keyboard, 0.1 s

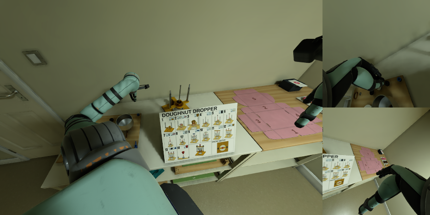R 300 173 160, 0 100 0, 79 0 61, 81, tips 13 -10 103, 18 89 104, 3 90 105. L -194 437 550, -1 100 0, 50 0 -86, 8, tips 13 -29 105, 17 -50 105, 3 -49 106. Base. Head 52 41. Camera 655, -3 69 73, 100 4 0

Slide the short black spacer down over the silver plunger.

L> d22 r8 w5 e1 x8
